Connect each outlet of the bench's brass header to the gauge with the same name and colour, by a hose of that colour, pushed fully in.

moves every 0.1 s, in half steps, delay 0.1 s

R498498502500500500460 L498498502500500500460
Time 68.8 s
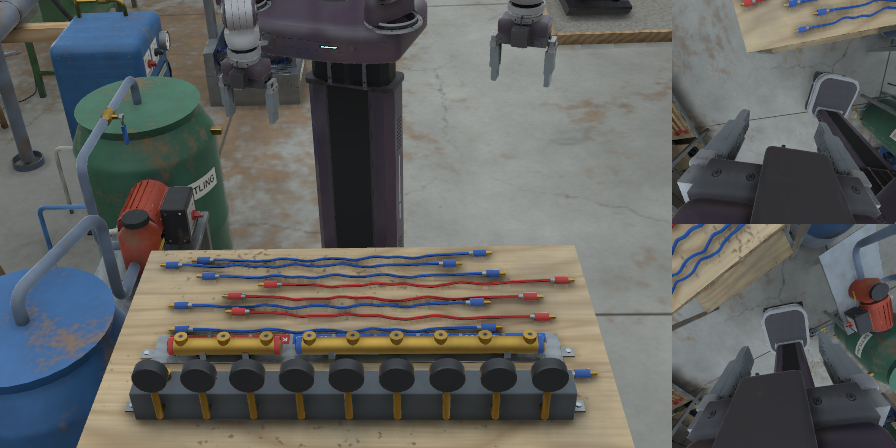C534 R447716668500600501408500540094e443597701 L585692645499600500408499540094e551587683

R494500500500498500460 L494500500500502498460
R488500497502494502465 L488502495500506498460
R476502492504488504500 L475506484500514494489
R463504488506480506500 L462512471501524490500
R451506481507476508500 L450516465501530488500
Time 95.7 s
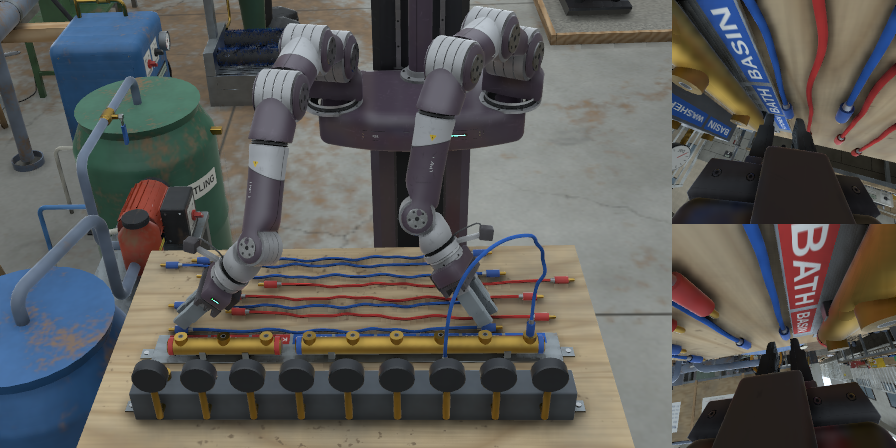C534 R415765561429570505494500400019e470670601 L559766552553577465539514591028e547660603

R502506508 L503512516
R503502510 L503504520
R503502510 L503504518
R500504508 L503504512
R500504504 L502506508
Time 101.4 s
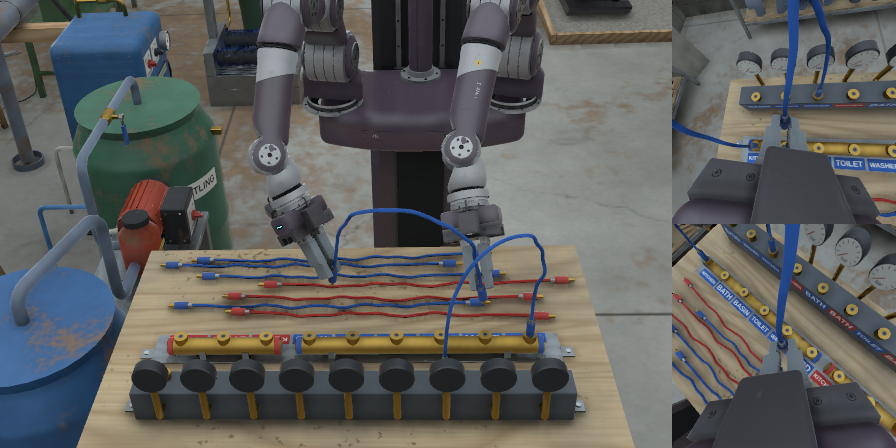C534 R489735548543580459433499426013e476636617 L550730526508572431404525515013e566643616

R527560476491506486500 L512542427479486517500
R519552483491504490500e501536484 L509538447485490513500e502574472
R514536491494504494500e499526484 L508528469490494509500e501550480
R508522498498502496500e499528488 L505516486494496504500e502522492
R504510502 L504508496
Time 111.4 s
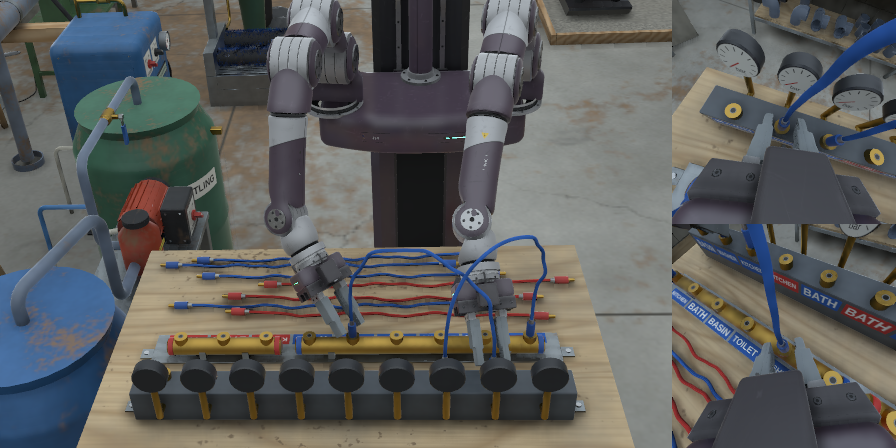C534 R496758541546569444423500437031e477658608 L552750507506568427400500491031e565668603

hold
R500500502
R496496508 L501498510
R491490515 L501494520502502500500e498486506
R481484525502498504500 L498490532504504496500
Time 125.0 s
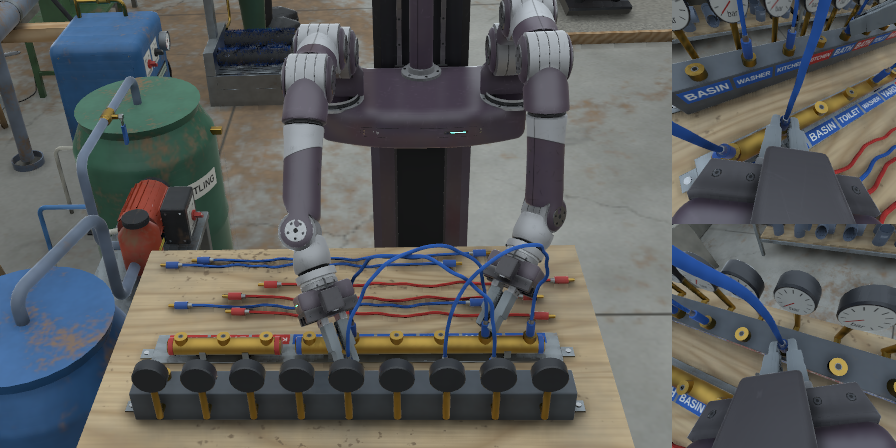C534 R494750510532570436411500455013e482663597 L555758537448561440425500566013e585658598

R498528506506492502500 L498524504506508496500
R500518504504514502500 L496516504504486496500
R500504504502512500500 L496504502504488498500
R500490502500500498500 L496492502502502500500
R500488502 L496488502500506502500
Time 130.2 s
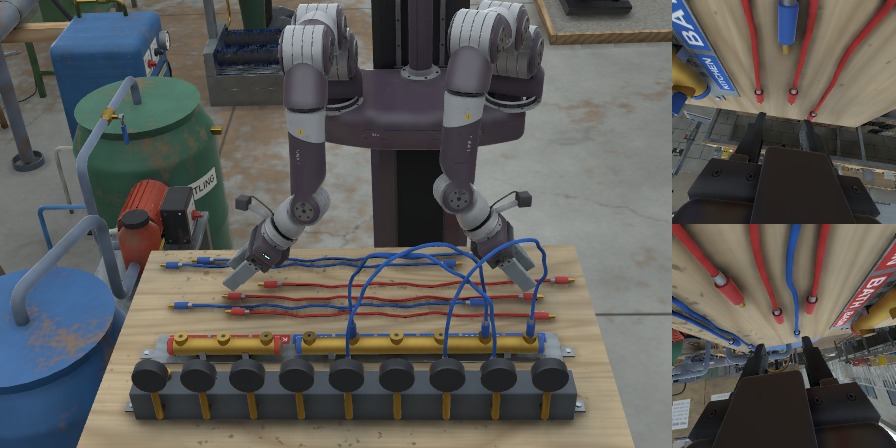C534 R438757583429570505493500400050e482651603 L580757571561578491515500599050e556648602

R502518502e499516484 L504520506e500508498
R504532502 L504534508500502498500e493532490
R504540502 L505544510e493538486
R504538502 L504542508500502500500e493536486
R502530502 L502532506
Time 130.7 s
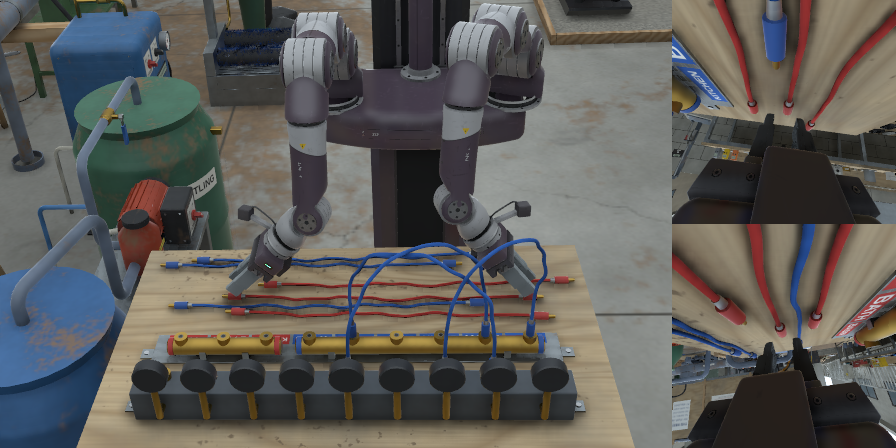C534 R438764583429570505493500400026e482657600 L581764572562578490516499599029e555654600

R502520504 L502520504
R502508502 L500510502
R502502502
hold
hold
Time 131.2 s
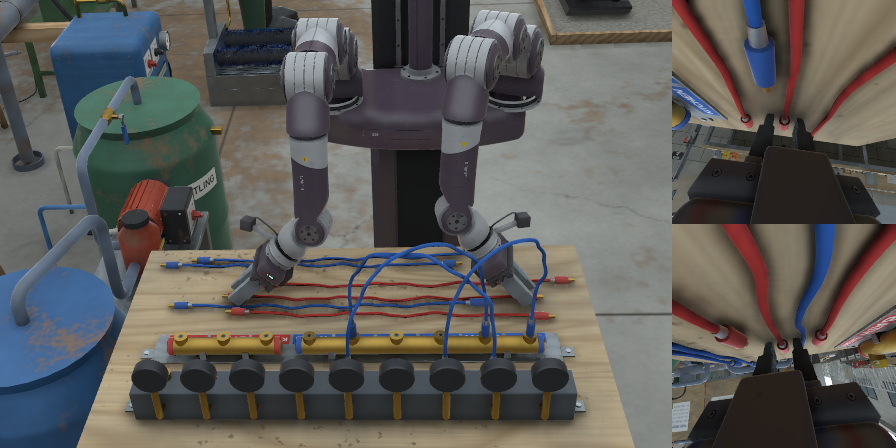C534 R438769583429570505493500400026e482661599 L581770573562578490517500599029e554658598

R500500502500500498474 L502500502500500500471
hold
hold
R500500500
R502498500 L500498500
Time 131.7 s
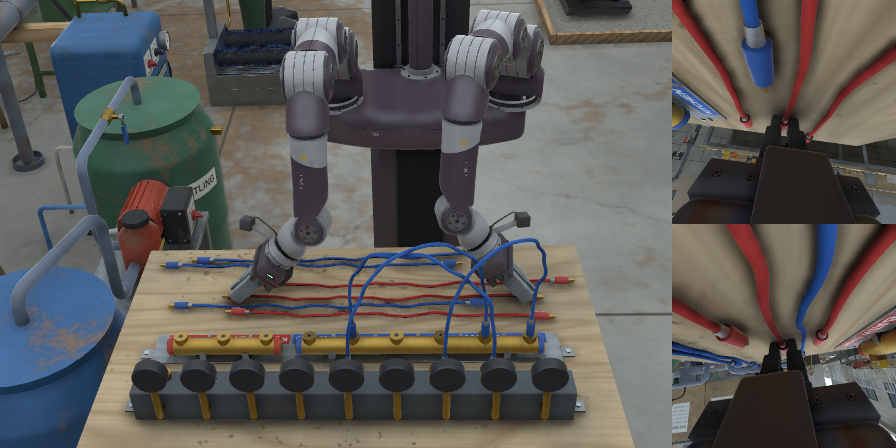C534 R438769583430571505493500400012e482661599 L581770573562578490517499599013e554658598

R502488500 L500488500498500502500
R504472502498500498500 L498472500
R508452504496504494500 L494452504496496506500
R510440503493508490500 L490442505493490510500
R510450503491508488500 L492450504493490510500
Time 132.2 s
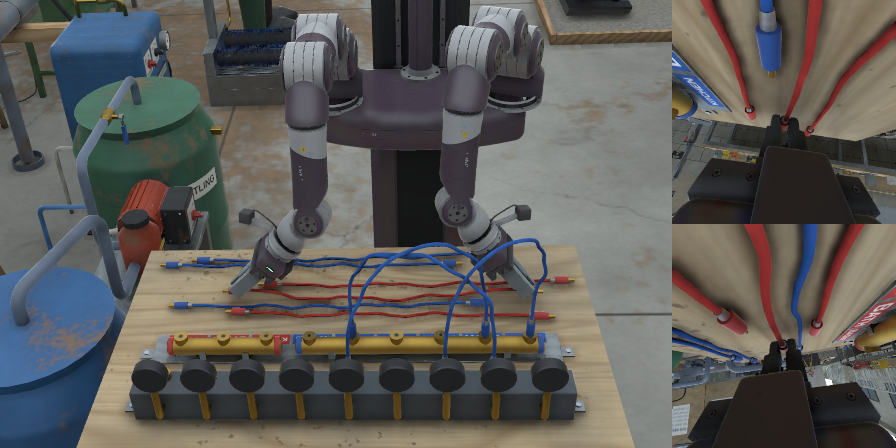C534 R439764583431572504492498400011e482655601 L581764573560579489516502599013e555652600

R508466502493506490500 L494466502494492508500
R504482500498504494500 L498484500
L500494500
hold
hold
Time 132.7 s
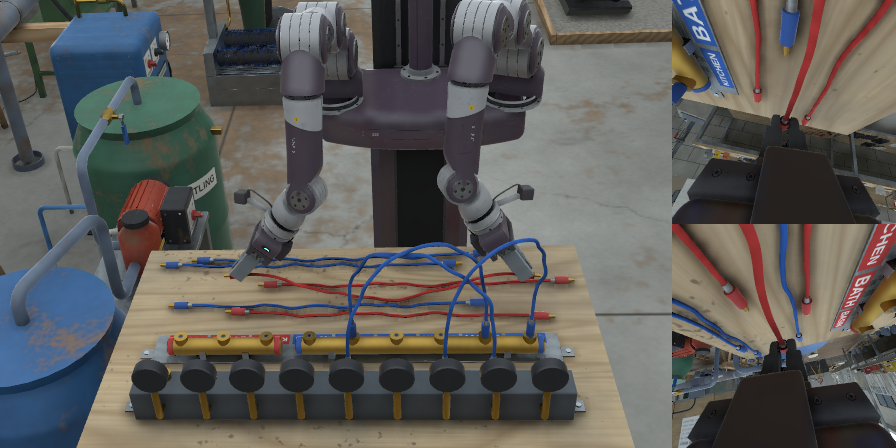C534 R441756583437577504487495401011e482646605 L579756573556582489510506599013e557644603

R502498502
L500500502498500502500
R500496500498502498500 L498498500498498504500
R500494498496504494500 L496494496496496506500
R498490496493506488500 L492488492495492510500
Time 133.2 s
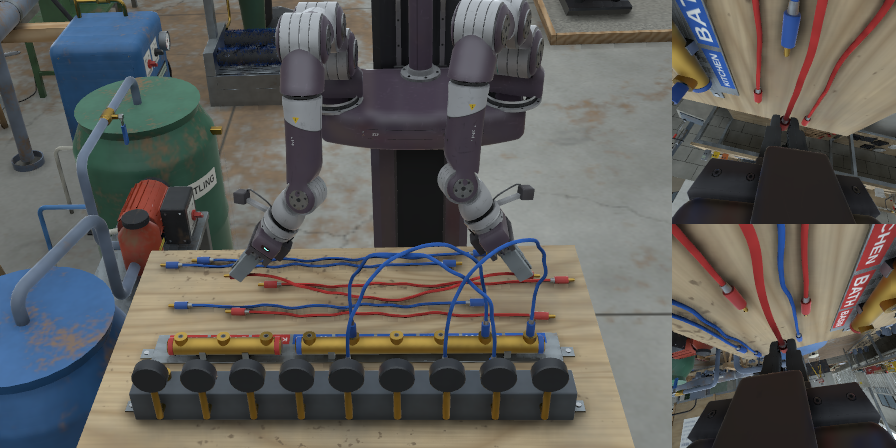C534 R441756583437578504486494401011e482646605 L579756573554583489509508599013e557644603

R496484494493510484500 L487484489493486514500
R495480490491514479500 L483480483489482521500
R495478486489516475500 L479476479487480525500
R493476486486516473500 L477476479486478527500
R493476486486516473500 L477476479485478525500
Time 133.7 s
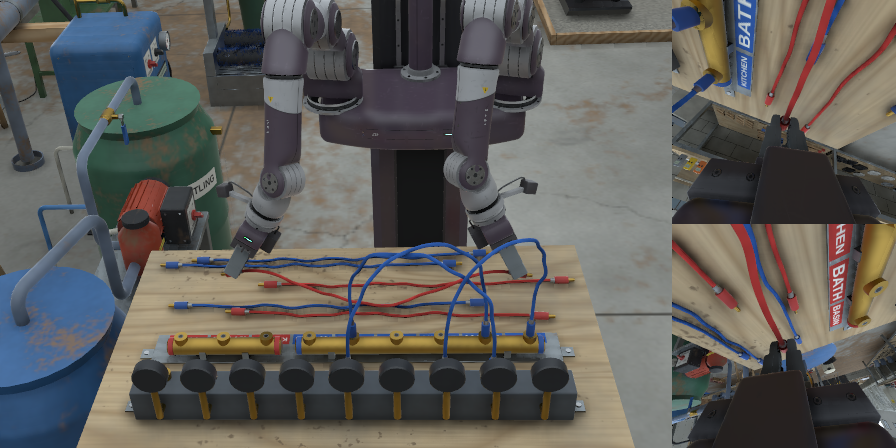C534 R439751580453588503473489404011e476639609 L573751568540591488491517598013e561638605

R495476486486516473500 L477476477485478525500
R497478486486516473500 L475478477486478527500
R499480486487516475500 L473480478486478527500
R501480484487516475500 L471482478485478525500
R503480484485518475500 L469480478483478525500
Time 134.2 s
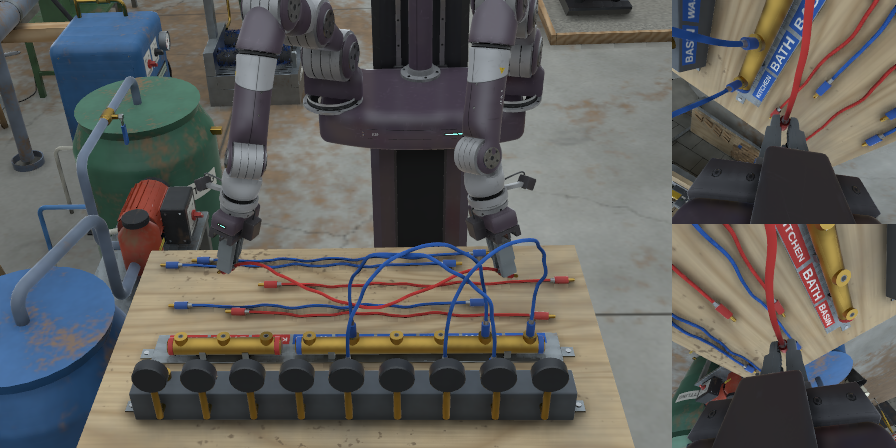C534 R438746575476597496455485412011e468633615 L566746562521596483465524591013e566632608

R503480484485518475500 L469480478483478525500
R505482484485516475500 L465482478483478525500
R509482483485516475500 L457482478483478525500
R515484483485516475500 L445484479481480525500
R521486481483516477500 L429486480481480525500
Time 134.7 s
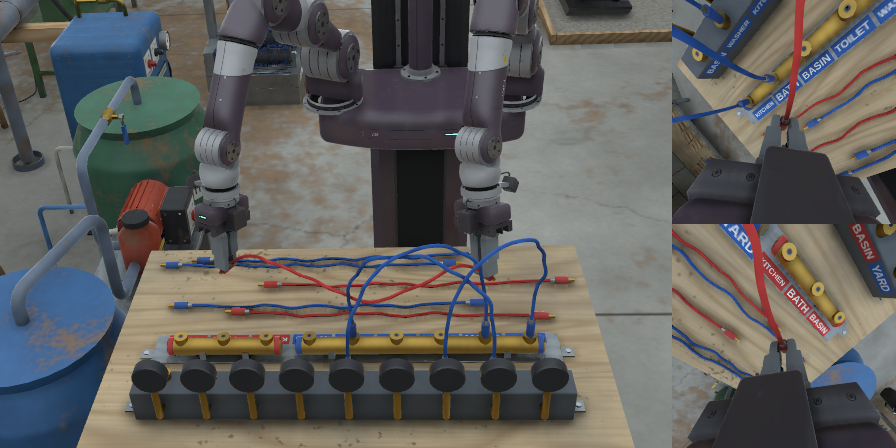C534 R439741570497599483438485423011e463631619 L555741555504595470441526576013e567629611

R527488480483516477500 L417486481481478525500
R533488480483516477500 L409488481481480523500
R535490478483516477500 L408490475481480523500
R535494476483516477500 L416492467479480525500
R532502472481516477500 L433494452479480525500
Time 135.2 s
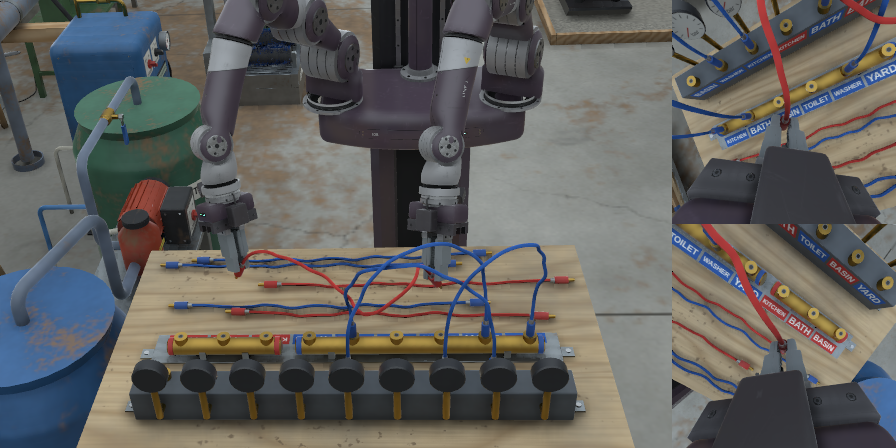C534 R447739564514593467424488436011e461630621 L531738549491588454422522558013e559633615

R530508466481516477500 L450496435479480525500
R528516462481514477500 L463500420479480525500
R526520458481514477500 L473502409477480523500
R524522457481516479500 L478502405477480523500
R524524459481514479500 L481500407477482523500
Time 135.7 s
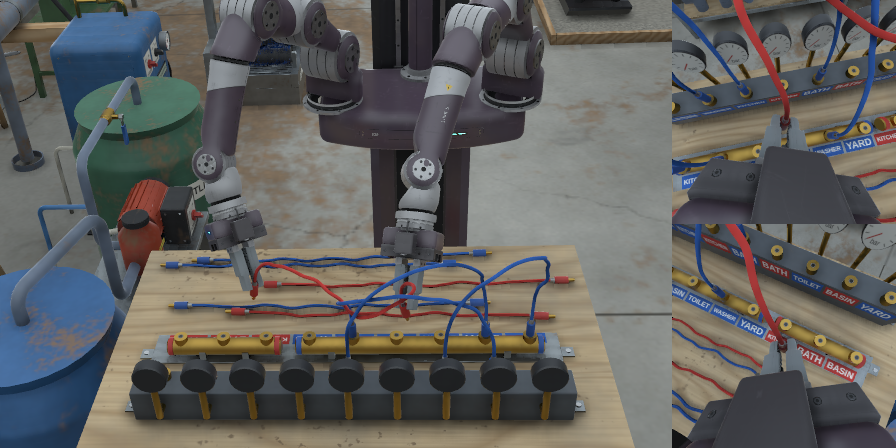C534 R453743553526582448414495449011e458637618 L518739528482575437408511538013e556650614

R522524467483512481500 L485504419479484521500
R517526475485510487500 L490512436485486515500
R513522483489508491500 L496514458489490511500
R510518491 L499510476492494506500
R506508498498502496500 L503506490
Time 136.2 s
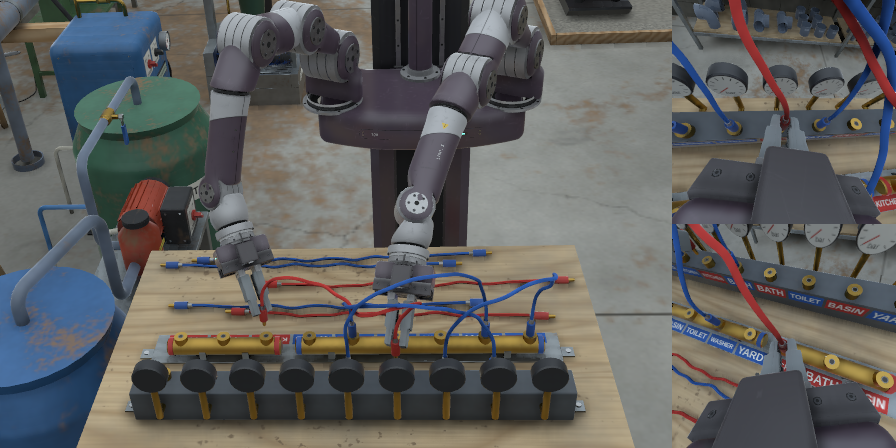C534 R457750545530571436409500458011e457648613 L513743511480563425403500526013e554671608

R504504502 L504502498498500500500
hold
hold
hold
hold
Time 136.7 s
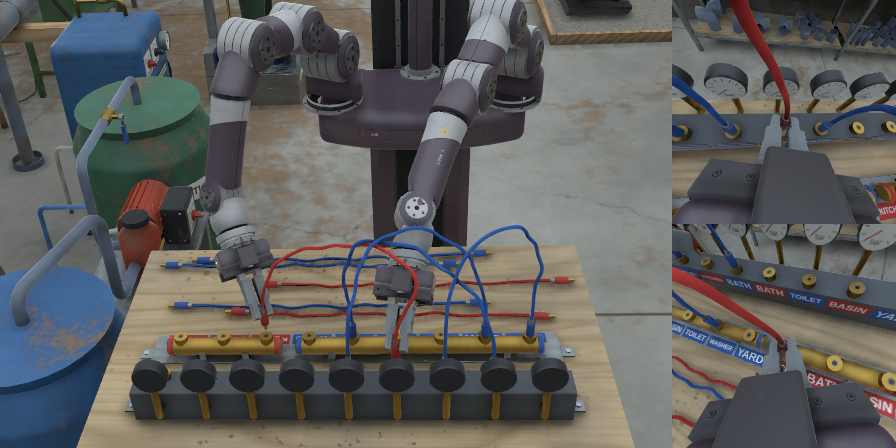C534 R457751545530570435409501459011e456650612 L513743510480562424403500525013e554674608

hold
hold
L504498504
L506498504
hold
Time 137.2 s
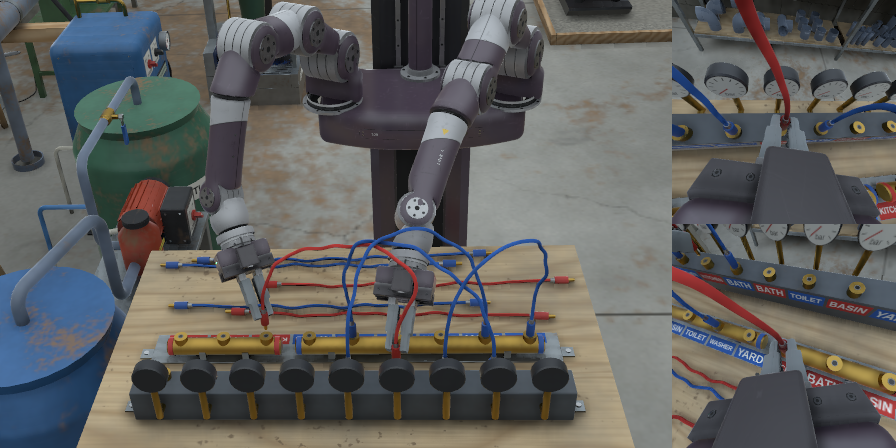C534 R457751545530570435409501459011e456650612 L514743510480562424403500525013e554674608

hold
hold
hold
hold
hold
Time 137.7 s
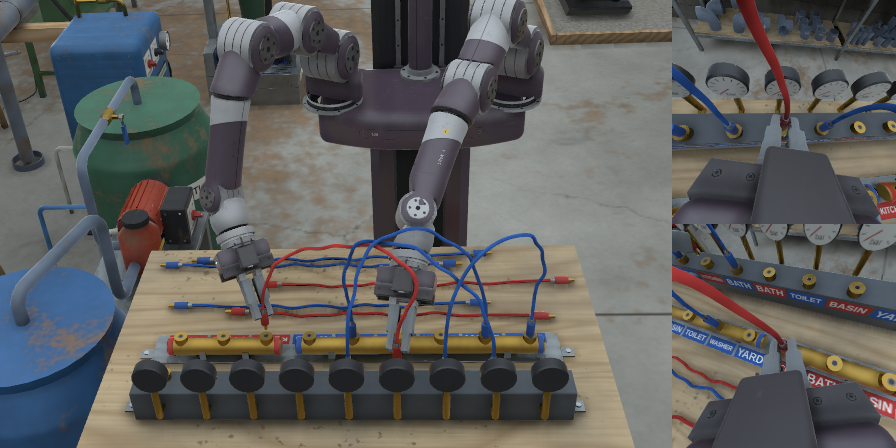C534 R457751545530570435409501459011e456650612 L514743510480562424403500525013e554674608

R502502496498498502500 L500504500
R502504492496496502500 L500512498
R502506494 L502514498
R502510500 L502510502
R502510502 L502508504
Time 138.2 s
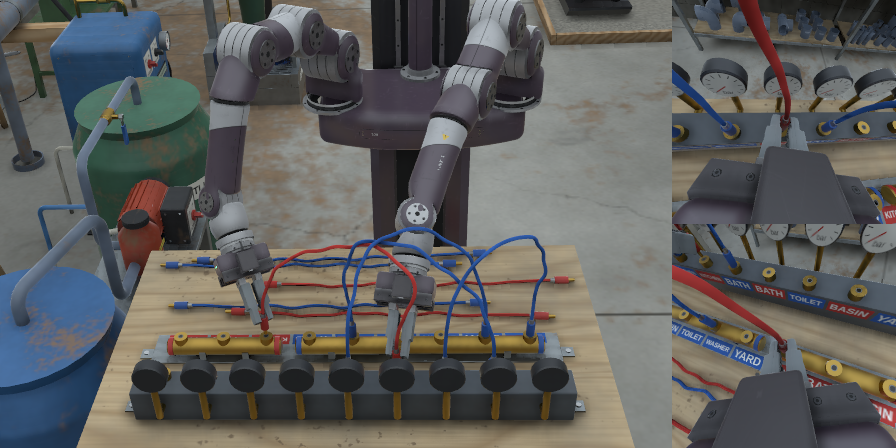C534 R457753543531569435410500457011e456652611 L514746509480562424403500525013e554676607

R502508502 L502508504
R502506502 L502508502
R502508502 L502508502
Le498502494
hold
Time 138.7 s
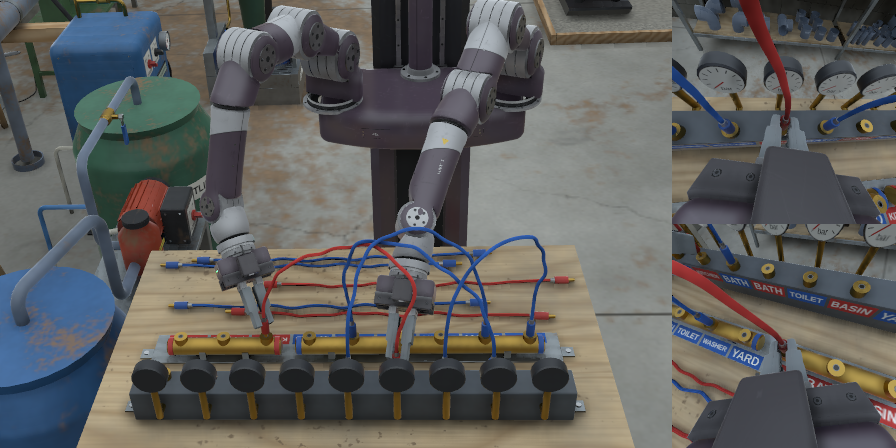C534 R457755543531569434410499457011e456654610 L514748509480562424403500525013e554679607

hold
hold
R502512502 L502514502502502498500
R502522504504500502500 L502522504504500498500
R502526504506498502500 L504528504506498500500
R502530504508494504500 L504532504508494500500
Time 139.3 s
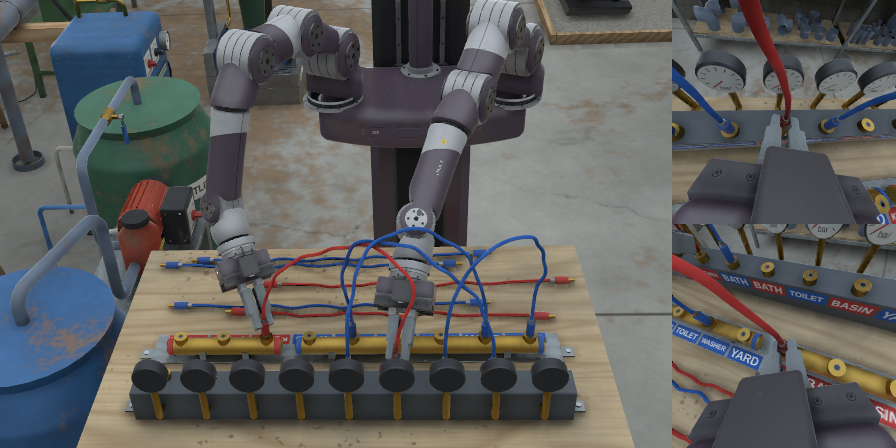C534 R457756543531569434410499457011e455655610 L514749509480562424403501526013e554679607

R502532504508484504500 L504538506508482498500
R502534504508474504500 L502542506510472497500
R502534504508468504500 L502542506510468497500
R502534504510470503500 L502542506510470499500
R504532504508494504500 L504542506510494499500
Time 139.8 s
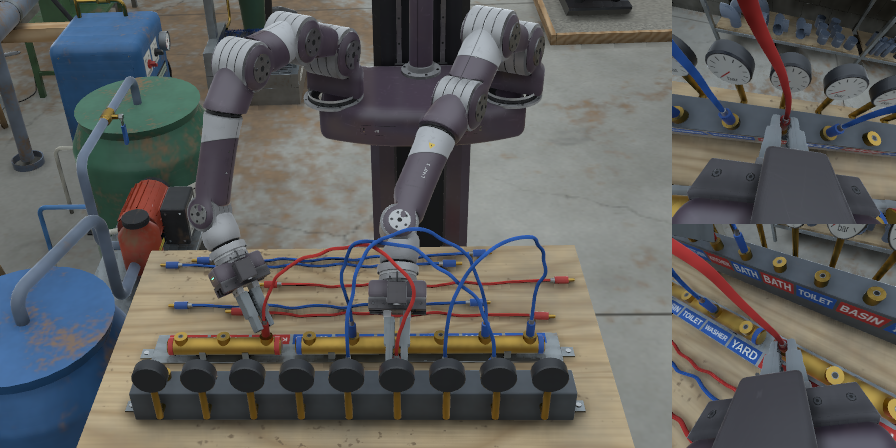C534 R457757543543569442421498439011e451661608 L513750509497562422400501504013e547684606

R504530504506522502500 L504540506510522499500
R506528504508532502500 L506536506510534499500
R506526504510528501500 L504534506510530497500
R504522504508508502500 L504526506508506496500
R502516504506486500500 L502516504506484498500
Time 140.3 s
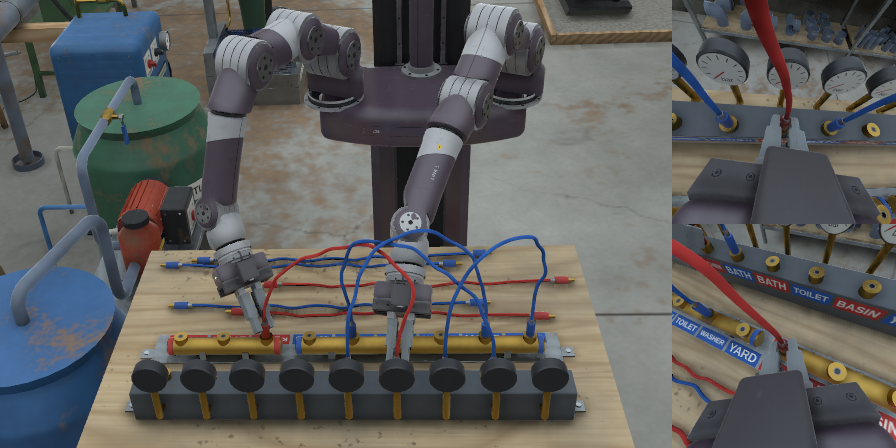C534 R457758543533569436412498452013e454658609 L514751509483562424402499521013e552682606

R502502502504488498500 L500502502502488498500
R502490502500500498500 L500490502498500500500
R502488502498504500500 L502486500496504500500
hold
hold
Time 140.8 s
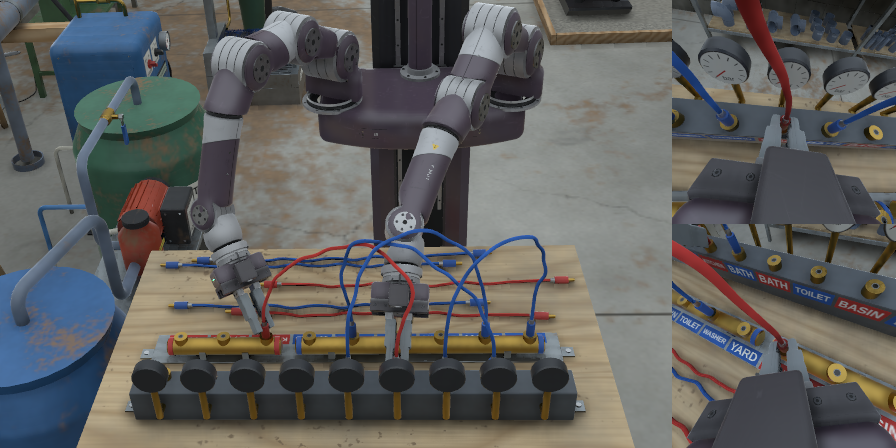C534 R457758543537570439414500448013e453657610 L513751509488563423401501516013e552681608

R502488502496500500518 L502486500496500502518
hold
hold
R502502502500500498500
R500502502 L500502502
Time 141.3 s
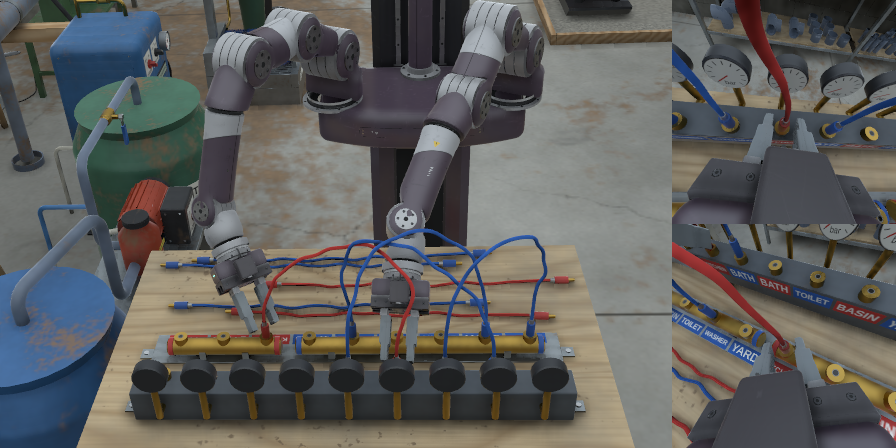C534 R457756543537569437414499448031e454656610 L514749509488562422401500516031e552681608

R498498508 L502498508
R495492516 L507492518
R488484527502498504500 L512490531504504496500
R482478535506496508500 L514490541508508492500
R480478537511494511500 L515492549509512485500
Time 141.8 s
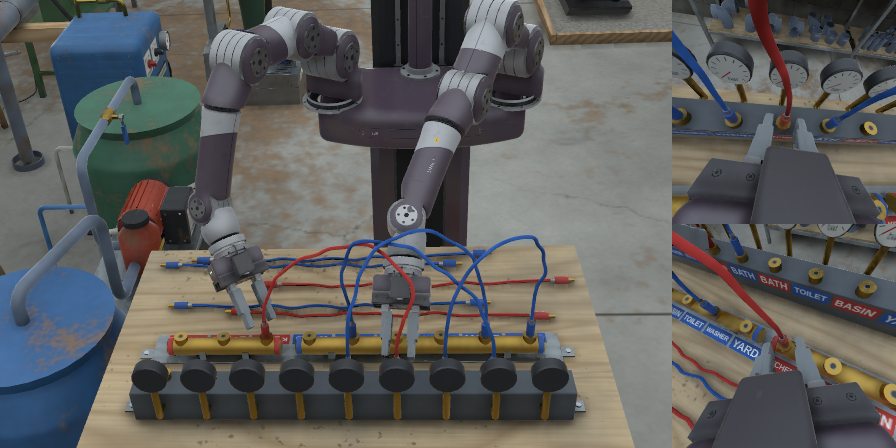C534 R455755546537569438415499448031e452654612 L514748513487562423402502517031e553679610

R482478535513492515500 L515494555513514481500
R486480529515490517500 L515496559517518479500
R489484525515488519500 L514498561517520477500
R491486521517486521500 L512498563519520477500
R491486519517488521500 L510498564519522477500
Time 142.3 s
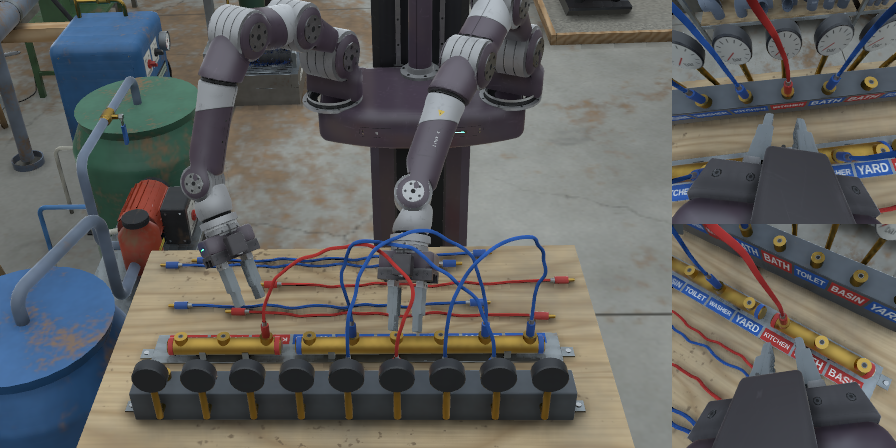C534 R451750554531581450420494441031e453644616 L518747527488573432407516533031e554663615

R491488519517488519500 L510500564519522475500
R491488519517488519500 L512500563519522475500
R489490521515488521500 L514500561519522475500
R487492523515488521519e510492501 L513500559519522477519e486454497
R482496529515486521500e508498502 L515504557519522477500e486462495
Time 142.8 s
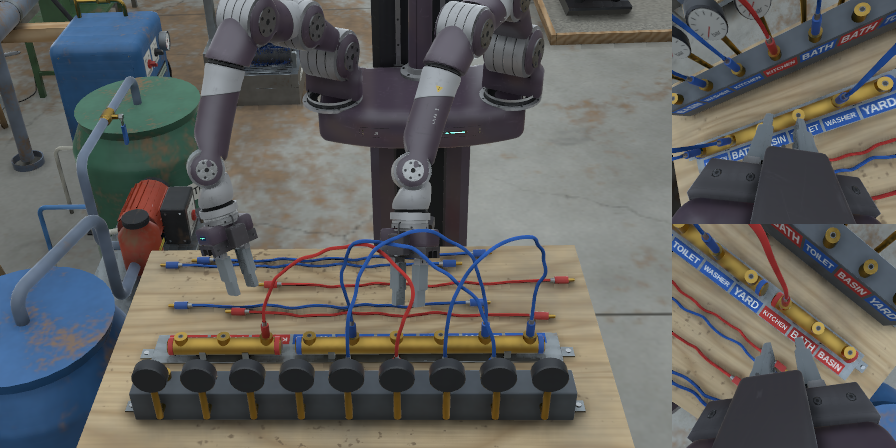C534 R447747560519593468430490430031e458638616 L522746545495585448423530556031e552646616

R476500533515486521500 L517506553517522475500
R472504538513486523500 L517508551517522475500
R468508542513486523500 L517508549517522477500
R467508544515488523500 L519508547517524477500
R468508544515488521500 L519508545517524477500
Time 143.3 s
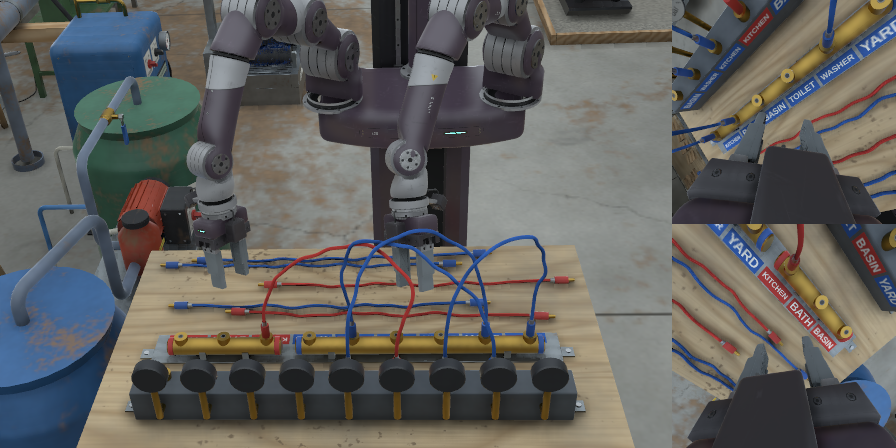C534 R440748569504598481441487420050e459636617 L525748557504592460442535574050e550641616

R468508542513486521500 L519508545515522477500
R467508544513486523500 L519508545515522477500
R467506544513486523500 L521506543515522477500
R467506544515486523500 L521506543517524477500
R467506544515486523500 L519506543515524477500
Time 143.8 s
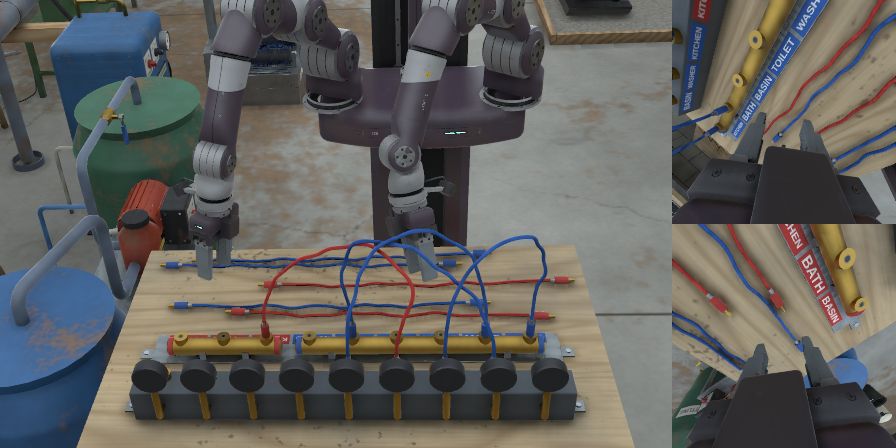C534 R431750580486599494454488412050e459635618 L531750569517594471468534589050e547639618

R467506544513486523500 L519508543513522477500
R465508544511488525500 L521510545513522477500
R465510544511488525500 L521510545513524475500
R463508544511486525500 L521508545513524475500
R463508546512486527500 L521510545513524477500
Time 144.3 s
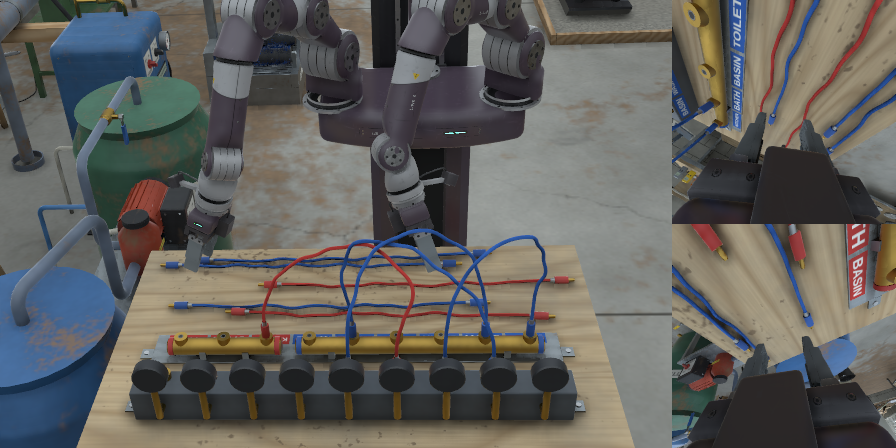C534 R421753591465594502469491406050e459637619 L536753580532592477497526597050e542640621

R465508544512486527500 L521510543511524477500
R465508544511486525500 L521510543511524475500
R463508544509488525500 L521508545513522475500
R465508544510488527500 L519508543513522477500
R468508542509488525500 L518508539511522479500
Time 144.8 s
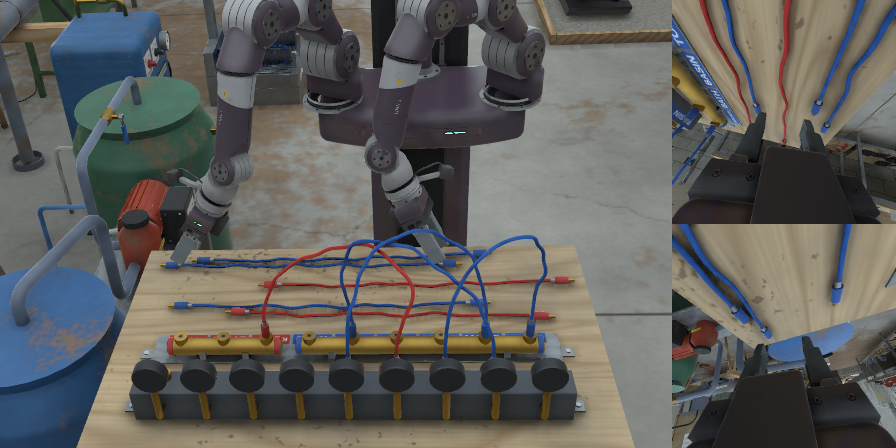C534 R411755603444583505483495402050e458643622 L541755592548585477524513596050e537643625

R472506536509488521500 L518508535509520481500
R480502527507492516500 L512506527507514486500
R487500519505496512500 L507502518504508492500
R495500510 L505502510502504496500
R500500506500498502500 L504500506502502498500
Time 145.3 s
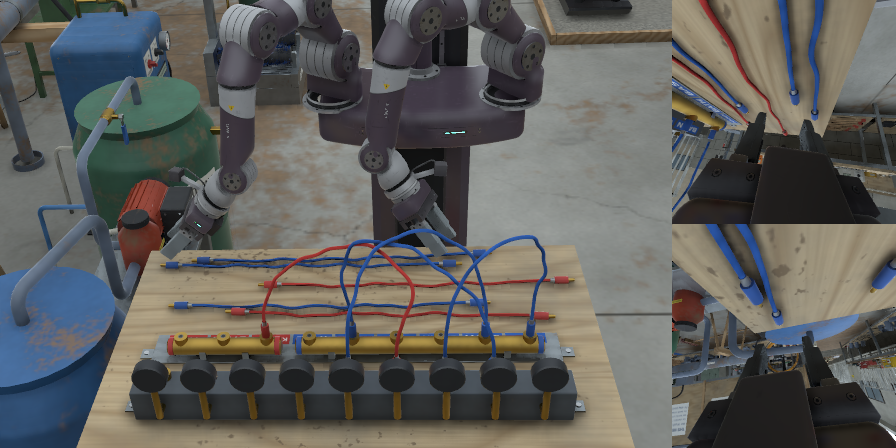C534 R404757611430572505493500400050e456649624 L545757600556579475540501592050e532646628

R500498504500498502500
hold
hold
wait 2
L502500500
R504496500
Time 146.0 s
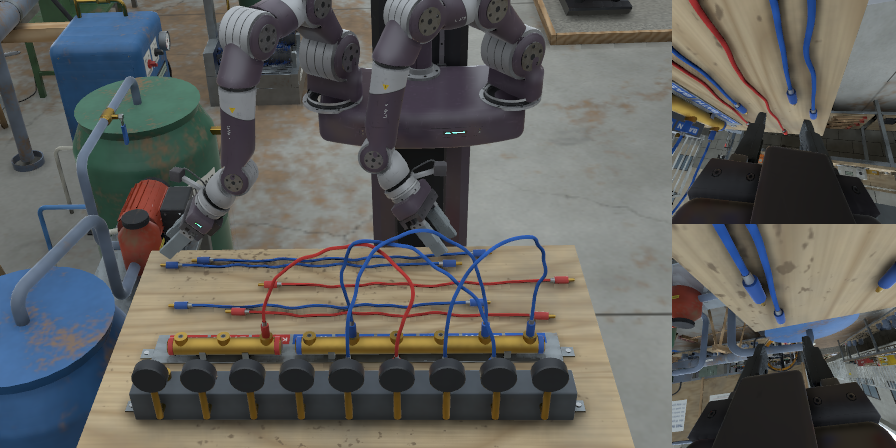C534 R403757611429571505494500400050e456650624 L545757600557578475541500591050e532647629

hold
hold
hold
R500508502500500500476 L502508502500500500485
R502518502 L504520504
R502532502 L506532508
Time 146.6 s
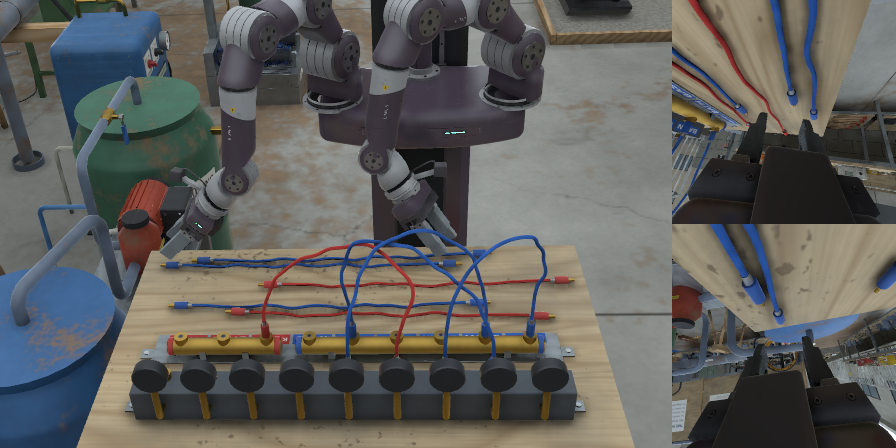C534 R403758611429571505494500400038e456650624 L545758600557578475541500591034e531648628

R504540500 L509542510
R504538502 L508540508
R504530502 L504530504498502502500
R502518502 L502520504
R502508502 L502510502
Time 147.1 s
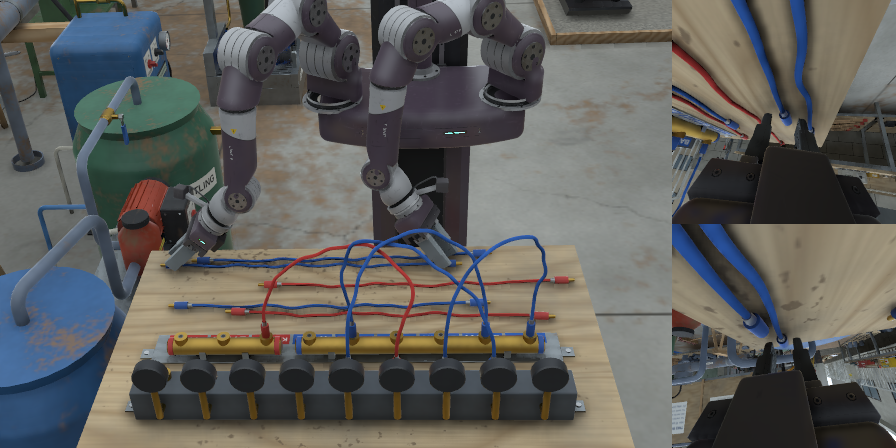C534 R404768611429571505494501400026e455659621 L547768601557578474541500591035e529656627

R502502502
hold
R502498500500500500474 L502500500500500500465
hold
hold
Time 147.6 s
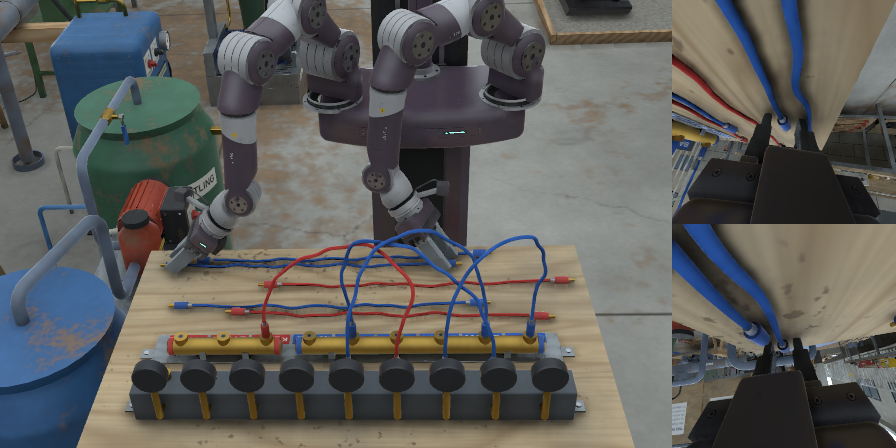C534 R404769611429571505494501400024e454661621 L547769602557578474541500591027e528657627

hold
L504498502
R502486502 L502488502
R504472502498502498500 L498474502500498502500
R508454502496504492500 L494454502498494508500
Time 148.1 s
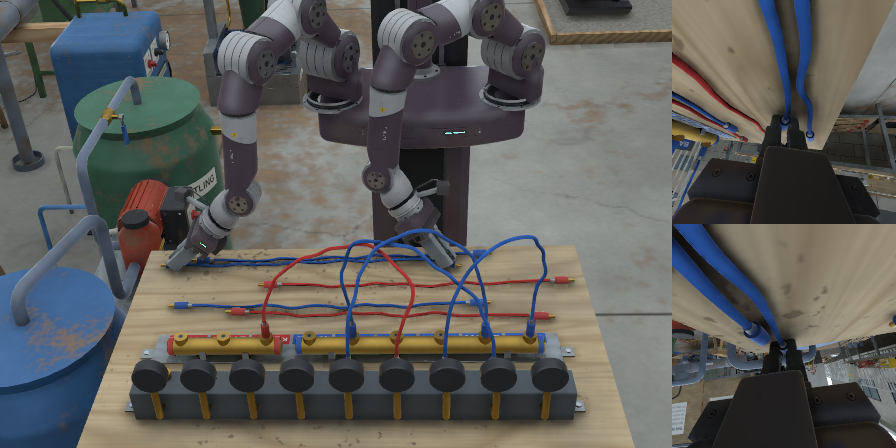C534 R404768611429571505494501400011e455660621 L547769602556578474541500591013e529656627

R512442501493506486500 L494442502497492512500
R512448503493506486500 L494450504497492512500
R510464503493506490500 L496466504497494510500
R506482502498504494500 L498482500498496506500
hold
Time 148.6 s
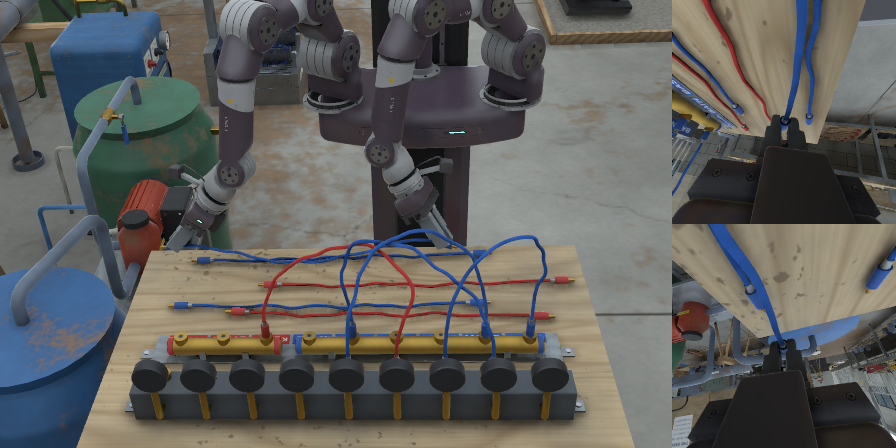C534 R406756611436577503489495401011e457646626 L545757602550583475536506593013e534643630

hold
hold
R512492495498502496500 L508494496500498502500
R523486487495504490500 L517486487500494506500
R539478476493508482500 L533478474501488512500
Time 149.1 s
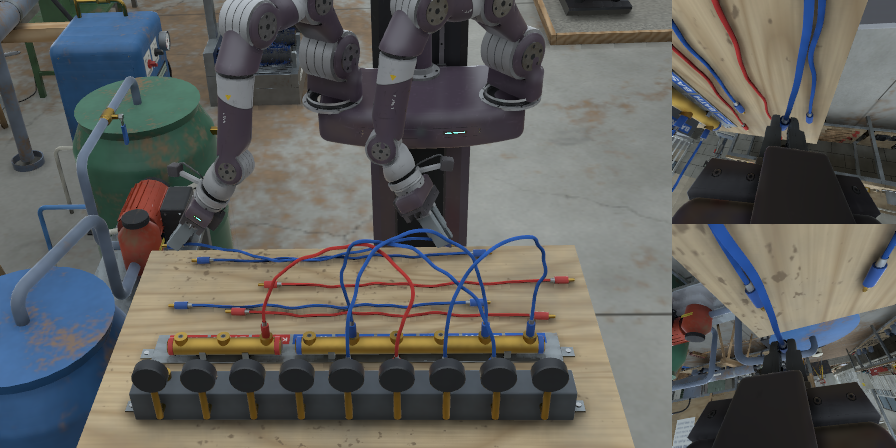C534 R407756610438579504488495401011e457644626 L545756601549584476534506594013e535642629

R552470467493510476500 L542472465501484516500
R564464460490510473500 L550466457501480520500
R572462456490512469500 L553460453501478522500
R573460454490514467500 L557458453501478522500
R575462454488514467500 L555460451501478520500
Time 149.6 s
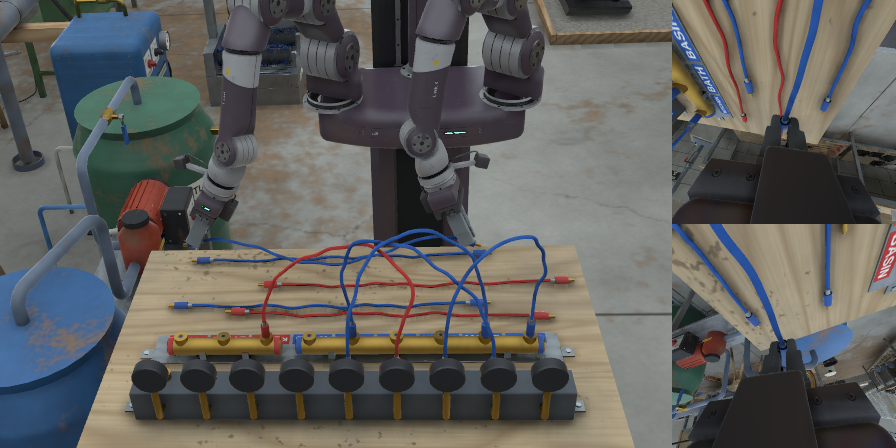C534 R421748601457590502477491403011e462633625 L555748591538591485517509598013e551632622

R577462453488514467500 L553462449499478522500
R577462451488514467500 L551462449497478522500
R581464451488512469500 L549464449493478524500
R583464451486514469500 L547466449491476525500
R583466451486514469500 L547466449491476525500
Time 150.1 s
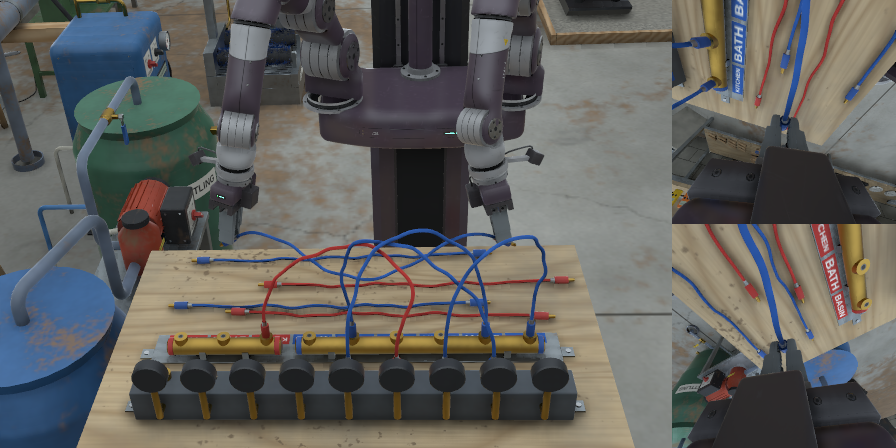C534 R441738587484599496462490408011e468623625 L569738576519598491494511599013e570624619

R581464451486514469500 L545466449491476525500
R583466453486512471500 L543468451491478525500
R588468455488512473500 L541470454491480525500
R594472460489510475500 L542474458491482523500
R598476464489510479500 L540478462491484521500
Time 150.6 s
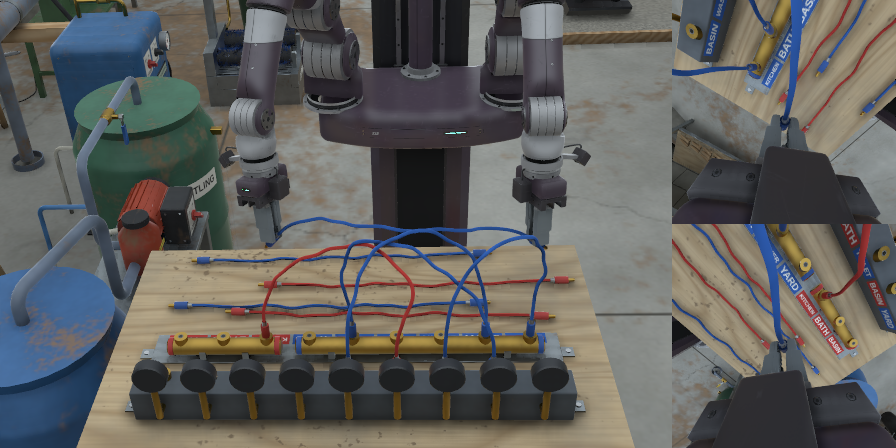C534 R464729573508598484447491416011e474620626 L581730561498599486469513594013e584621617

R600480468491508480500 L536482468489486519500
R604482468491508482500 L536484470489488517500
R604482470491508484500 L536484470489488517500
R604482470491506484500 L534484470489486519500
R604484470491506484500 L534486472491486519500
